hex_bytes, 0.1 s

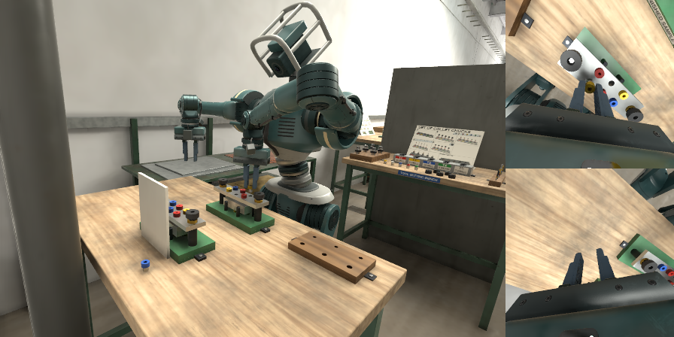R -231 235 1043, 1 100 -1, 100 -1 -2, 26. L 7 272 858, 1 100 0, -96 1 28, 18. Base. Camera 402, 1 25 97, 100 -5 0

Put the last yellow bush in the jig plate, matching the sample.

800800800800800800C438017FF813800800800FFF800800800
